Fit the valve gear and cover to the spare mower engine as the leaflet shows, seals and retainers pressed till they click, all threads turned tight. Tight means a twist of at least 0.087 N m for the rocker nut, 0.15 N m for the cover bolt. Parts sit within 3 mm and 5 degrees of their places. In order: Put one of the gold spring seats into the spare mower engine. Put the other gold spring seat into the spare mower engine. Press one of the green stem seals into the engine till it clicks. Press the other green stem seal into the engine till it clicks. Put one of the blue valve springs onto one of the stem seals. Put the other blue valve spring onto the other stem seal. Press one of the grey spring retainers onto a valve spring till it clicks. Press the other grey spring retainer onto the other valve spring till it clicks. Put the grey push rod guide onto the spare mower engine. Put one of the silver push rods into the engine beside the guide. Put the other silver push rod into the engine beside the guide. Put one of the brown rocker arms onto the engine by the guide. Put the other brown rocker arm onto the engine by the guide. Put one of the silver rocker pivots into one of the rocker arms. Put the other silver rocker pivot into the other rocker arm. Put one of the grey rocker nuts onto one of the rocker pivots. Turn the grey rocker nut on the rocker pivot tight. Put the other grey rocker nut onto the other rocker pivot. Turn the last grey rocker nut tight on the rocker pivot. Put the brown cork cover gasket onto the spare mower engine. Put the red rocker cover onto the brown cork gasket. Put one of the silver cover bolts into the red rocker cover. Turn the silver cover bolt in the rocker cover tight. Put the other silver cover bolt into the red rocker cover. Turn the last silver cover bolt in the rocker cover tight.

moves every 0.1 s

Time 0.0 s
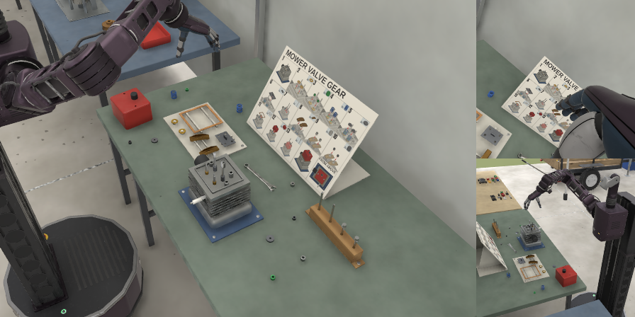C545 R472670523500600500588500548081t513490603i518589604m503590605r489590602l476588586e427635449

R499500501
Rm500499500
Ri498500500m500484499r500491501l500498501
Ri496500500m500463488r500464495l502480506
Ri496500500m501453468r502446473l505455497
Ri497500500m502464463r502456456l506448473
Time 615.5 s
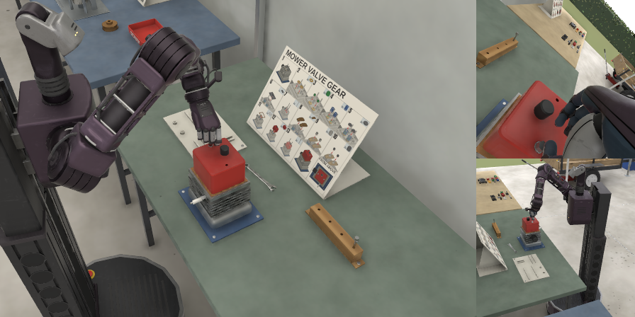C545 R483713482499600501546501411011t514523591i514556592m505536563r492534556l482533550e465628451

hold
R499490501e492493499
R499479501e484485498
R499469500e476478497
R499467500e473478498
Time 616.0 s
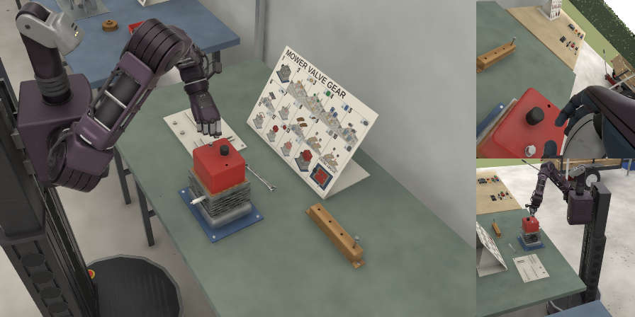C545 R483707482499600501546501411011t514523591i514556592m505536563r492534556l482533550e460623450

R499477501e480485499
hold
hold
R500500500
hold
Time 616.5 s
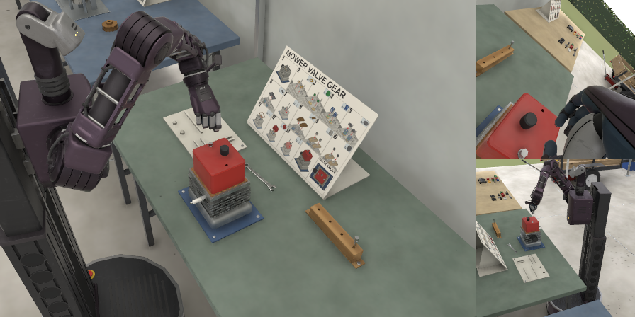C545 R483701482499600501546501411011t514523591i514556592m505536563r492534556l482533550e455619450

B500497502
B502487510
B504474520
B506460530
B508449537
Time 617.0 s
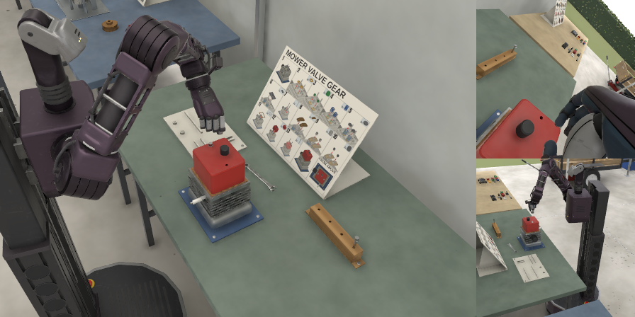C545 R486701478500600500552500414011t514523591i514556592m505536563r492534556l482533550e459619444

B510443542
B511441544
B510441544
B509446541
B508453535
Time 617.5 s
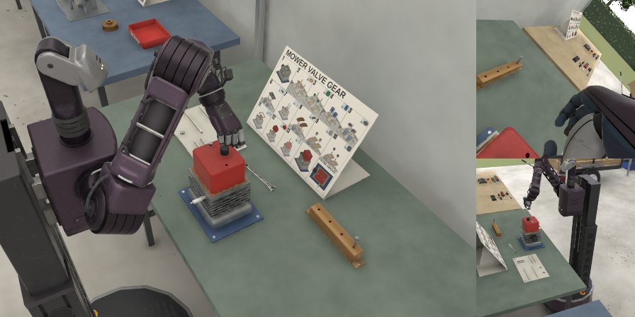C545 R497701465499600501564501423011t514523591i514556592m505536563r492534556l482533550e475619429

B506465527
B503479516
hold
hold
hold
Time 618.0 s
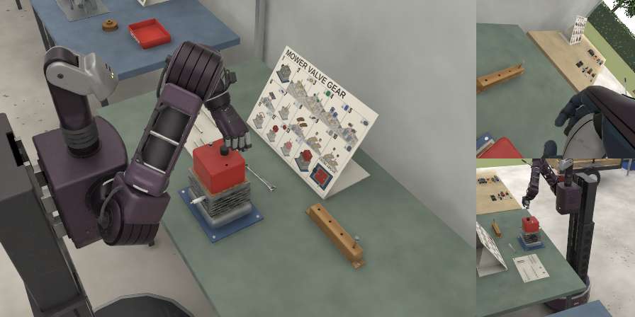C545 R499701463499600500567501426011t514523591i514556592m505536563r492534556l482533550e481620425

hold
hold
hold
hold
hold
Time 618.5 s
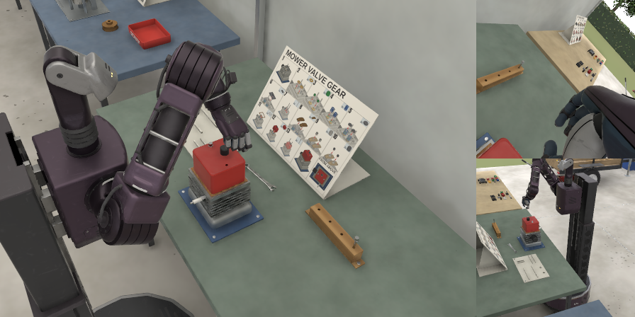C545 R499701463499600500567501426011t514523591i514556592m505536563r492534556l482533550e481619424

R507502497500498500500t500499500i500501500e509502495
R517504493500494500500e518504489
R527508488500487500500
R532511486500480500500
R538515483500473500500
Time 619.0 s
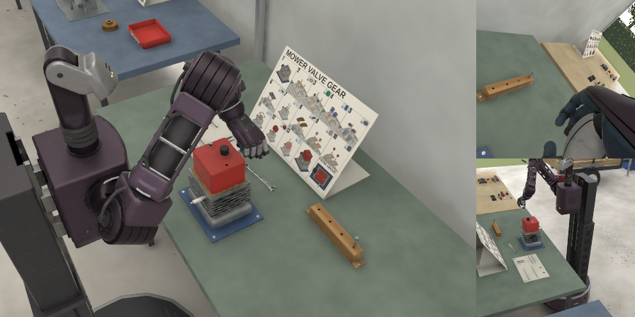C545 R510704458499600500581501441013t514522591i514557592m505536563r492534556l482533550e488621418

R543517481500469500500e533510463
R546518480500467499500e538517456
R547519480500466499500e541524448
R546520480500466499500e542535441
R547520480500466499500e542546434
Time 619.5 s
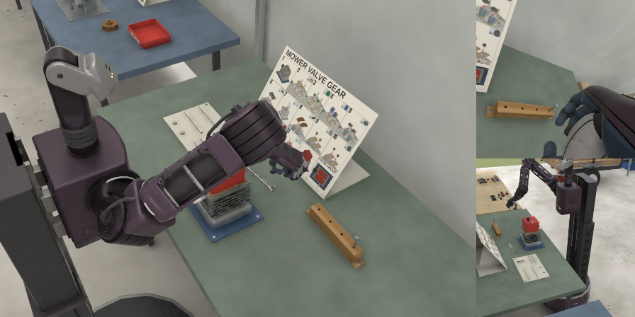C545 R533714449499600499600501493013t514522591i514557592m505536563r492534556l482533550e507630397

R547520480501466499500e535553431
R547521480501466499500e525556434
R546521480500466499500e516557441
R546522480500466499500e509555450
R547522479500466499500e504550461
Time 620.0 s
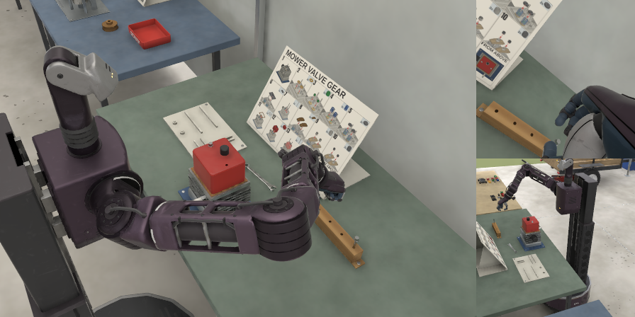C545 R556724439499600499588501548013t514522591i514557592m505536563r492534556l482533550e518656368

R546522479501466500500e502541475
R545522480501467500500e503534488
R542521483501470499500e505532499
R536519486501476498500e506531505
R528517489502482498500
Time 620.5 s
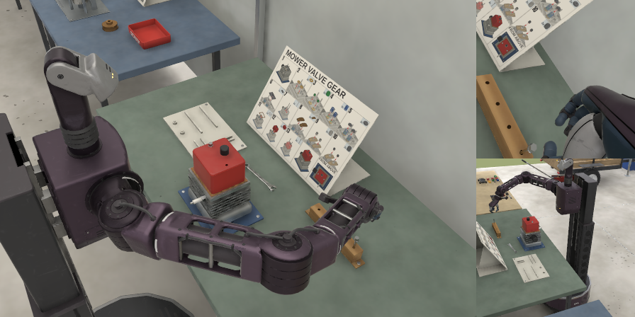C545 R576735431499600499555501584013t514522591i514557592m505536563r492534556l482533550e521674363

R519515492501489499500
R513514494
R506508497
hold
hold
hold
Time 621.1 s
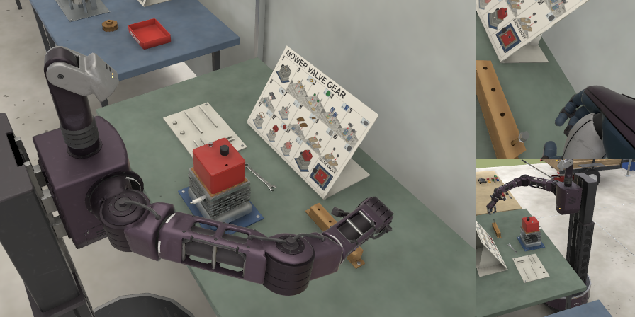C545 R581739428500600500549500587013t514522591i514557592m505536563r492534556l482533550e522680366

hold
R499499501
hold
R498498501
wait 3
R495508504
R492517508
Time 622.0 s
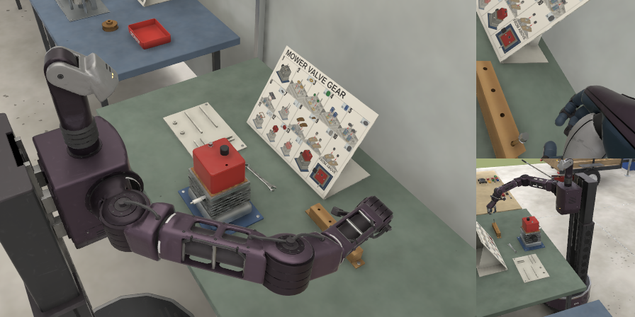C545 R581740429500600500549500587013t514522591i514557592m505536563r492534556l482533550e522680366

R492523508500499500500
R494523505
R496520502
R498515501
R499510501
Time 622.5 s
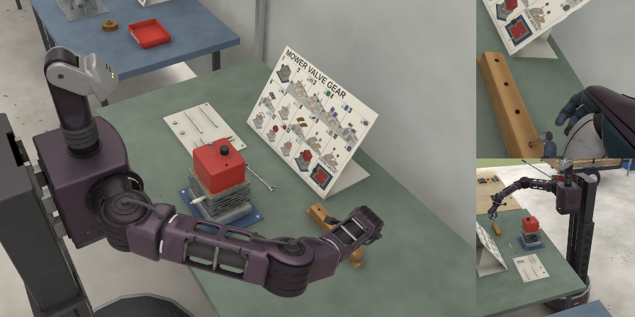C545 R579750431500600500548500587013t514522591i514557592m505536563r492534556l482533550e522685368

R498507501
R498505501
R499503500
R499502500
hold
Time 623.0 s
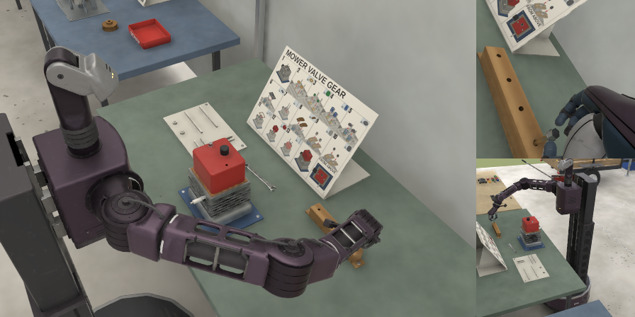C545 R579753431500600500549500587013t514522591i514557592m505536563r492534556l482533550e523686369

hold
Rt500505500i500495500
hold
Ri501495500
Ri501495500
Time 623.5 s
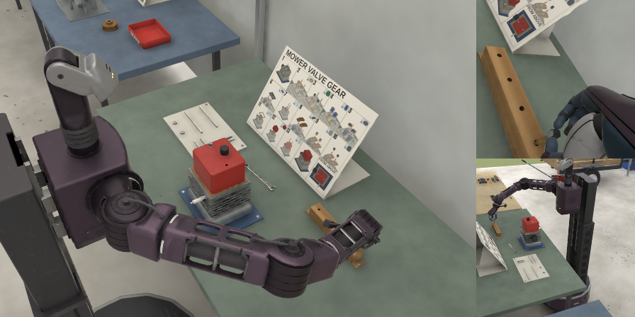C545 R579753431500600500548500587006t514526591i515553592m505536563r492534556l482533550e523687369

Ri501495500
Rt500501500i500495500
Rt500502500i500495500
Rt501501499i500498499
R499499500t501503497i501496497m500500498r500500498l500500499
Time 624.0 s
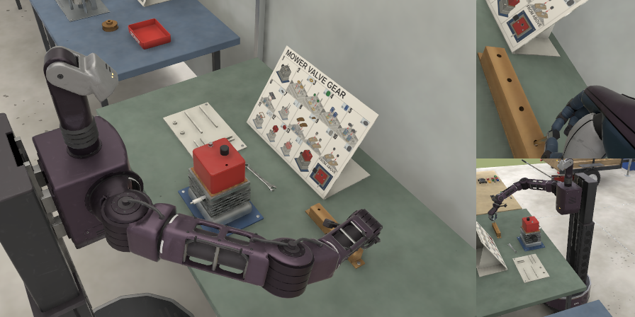C545 R579753431500600500548500587003t514526591i515548592m505536562r492534556l482533550e523686368

R499497500m500500497l501500498
R499494501t500506497i501494497r500500497
R498491501t500507498m500500497l501500498
R498488500t500508497i501493497m500500497r500500498l500500498e500492498
R499485500t501509497r500500498l500500498e499490497
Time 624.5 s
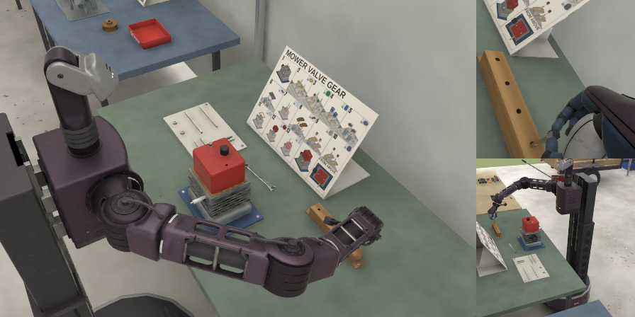C545 R579750431500600500548500587003t514526591i515547592m505536558r492534552l482533547e522685368

R499481501t501509496i502492496m500500497r500500498l500500498e499488497
R498476501t501510495i502491495r500500498
R498472500
R499479500m500501498r500500498l500501498
R499490500
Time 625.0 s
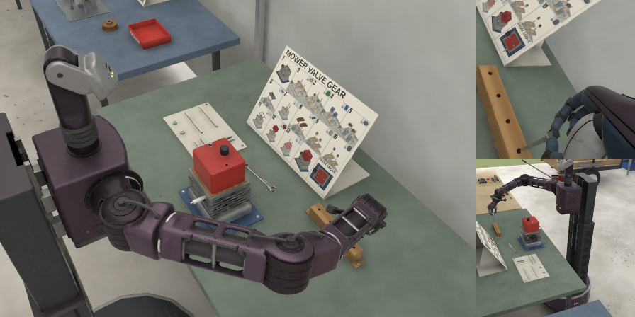C545 R579740431500600500549500587003t514527591i516548592m505537554r492534549l482533544e522679366

hold
Rm500501499r500501499l500501499
hold
R495494502500498500500
R490484504500495500500
R482473507500490499500i501490494r499501499
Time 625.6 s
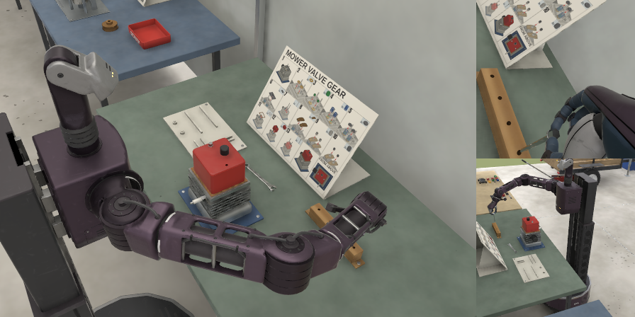C545 R577738432500600500546500589004t514527591i516548592m505538553r492535548l482535543e522678365

R472467511500483499500
R463465514500477500500
R456465518500473500500
R453466519500471500500e498489498
R450468520500470500500e500488503
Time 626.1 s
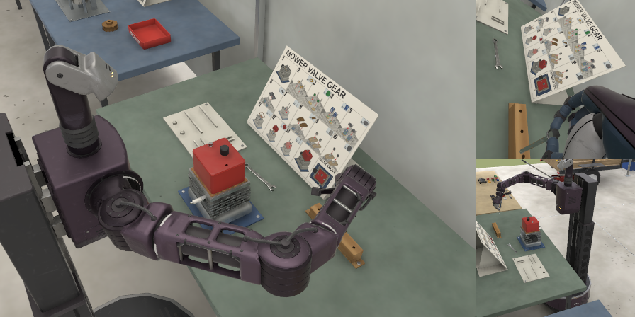C545 R560722438501600500511500599004t513527591i517548592m505538553r491535547l482535543e520673362

R448469521501470501500e500487505
R447470522501470501500t503510495r500501499e502490509
R447472522501470501500e503492512
R447474522500470501500e504491516
R446475522500470501500e505491521
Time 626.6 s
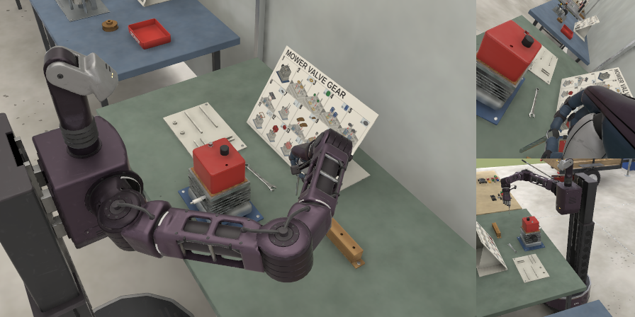C545 R535708448501600502461499592004t514527591i517548593m505538553r491536547l482535543e521668367

R446476522500470501500e505490525
R445477523501470501500e504488527
R445479523501470501500e504489532
R445482522500471501500e503490534
R447486521500472501500
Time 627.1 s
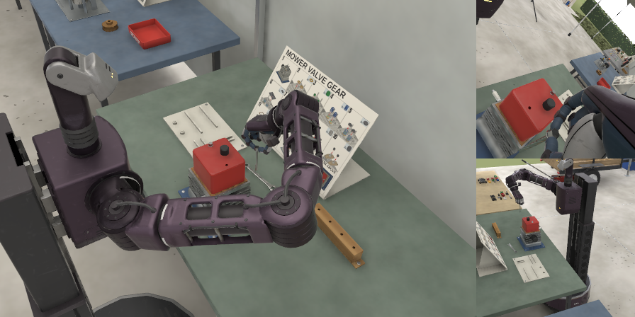C545 R512698458499600503425498566004t515527591i517548592m505538553r491536547l482535543e523662381

R454491519500477500500
R463497515500484500500
R473503511500491501500
R482508507
R491508504
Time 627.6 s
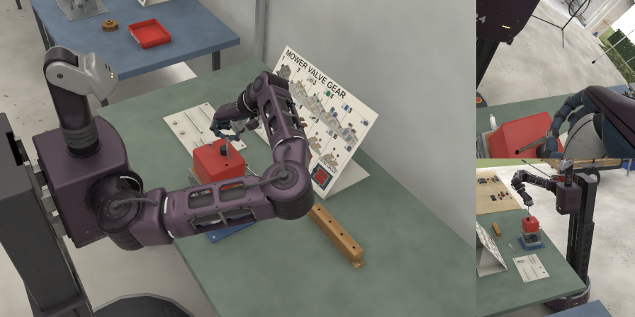C545 R493696465498600502409497541004t515527591i517548592m505538553r491536547l482535543e523661393

R495505502
hold
hold
R499500500
R500500500501500500500t503510495
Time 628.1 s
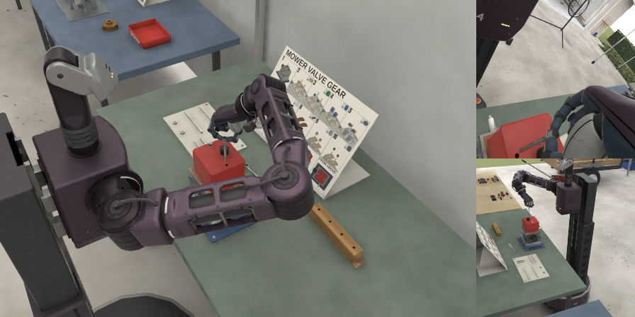C545 R492698466498600502409497541004t515527591i517548592m505538553r491536547l482535543e523662393

R501502500502500500500
R502505500503500501500
R502506499
R501504499
R500502500
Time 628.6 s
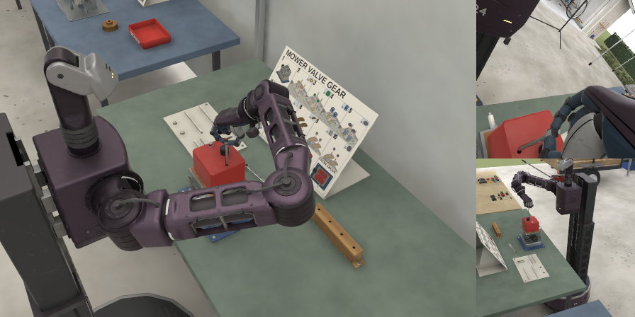C545 R493700465496600505409495541004t517527591i517547592m505538553r491536547l482535543e524664391

hold
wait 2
R498500503
R498502505
R499503504e500499501
R499504502e500499499
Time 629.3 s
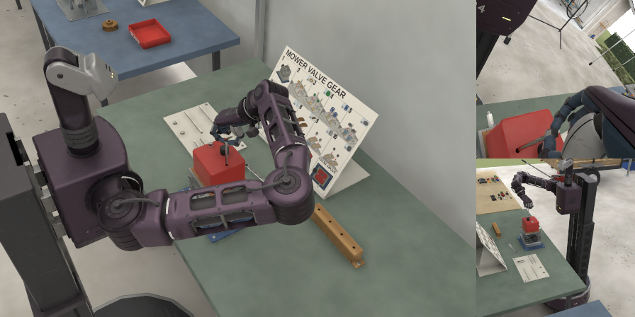C545 R493701467497600505409495541004t517527591i517547592m505538553r491536547l482535543e524665393

hold
hold
Rt499510496
hold
hold
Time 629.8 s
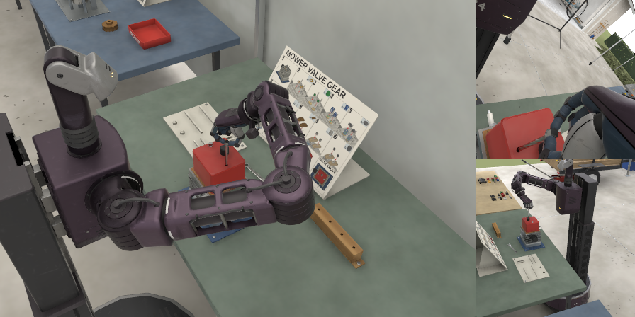C545 R493701467497600505409495541004t516527591i517547592m505538553r491536547l482535543e524664392

R499500501
hold
R499502501
R499502500
R499503500
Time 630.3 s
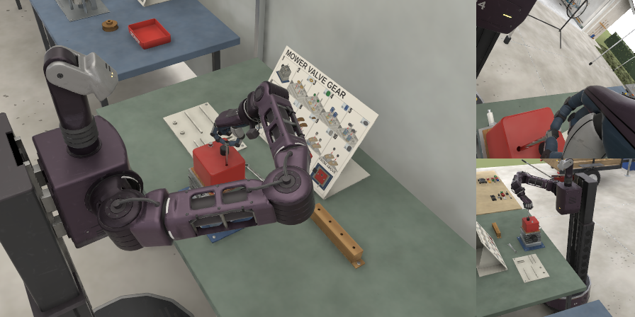C545 R494702467497600505409495541004t515527591i517547592m505538553r491536547l482535543e524665393

R499503500
R498504501
R499505501
R499505501t502508496i500492495
Rt502505498i499495497r500500501
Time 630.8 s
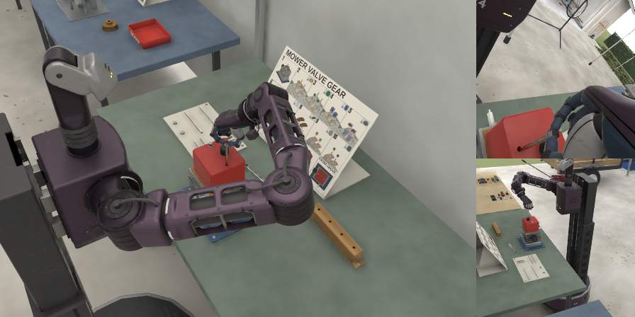C545 R493702467497600505409495541004t515527590i517547592m505538553r491536547l482535543e524665393

Rm500499502r500499502l500500502
hold
Rt502505499i501495498m500499503r500499502l501499502
R499501500
R500496500
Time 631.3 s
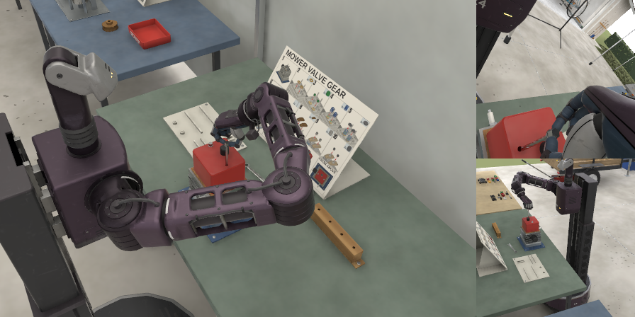C545 R493702467497600505409495541003t515527590i516547591m505537556r491535550l482534545e524665393

R500495500
R499497501
hold
hold
R499500500
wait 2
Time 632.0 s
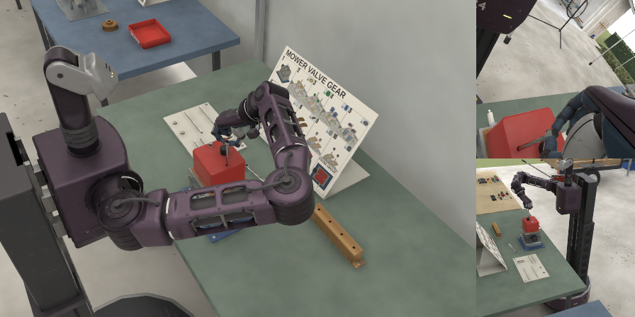C545 R494701467497600505409495541003t516527591i516547592m505537556r491535550l482534545e524665392

R498501501
R498502502
R498503502
R498503501
R498503500t500505498m500500501r500500501l500500501
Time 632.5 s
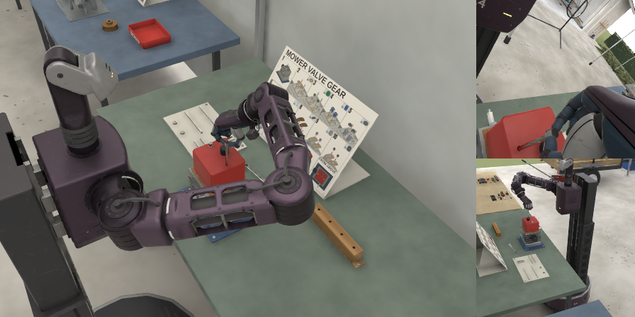C545 R493703467497600505409495541003t516527591i516547592m505537556r491535550l482534545e524665393

R499503500
R499503500
R499503501
hold
hold
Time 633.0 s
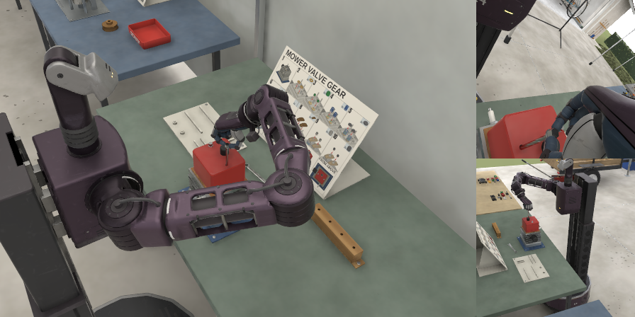C545 R494704467496600505409495541003t515527591i516547592m505537557r491535551l482534546e524666393

hold
R498504499503501498500
R497508497504501497500
R497514497e501504491
R498517499502500499500e501506496
R499520501e501507499
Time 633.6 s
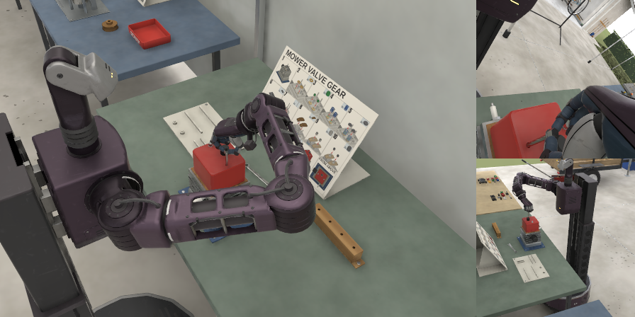C545 R493709466499600509409496541003t515527591i516547592m505537557r491535551l482534546e525668390

R499520501e501509500
R498518500
R498515500
R499511500
R499509501t499505498
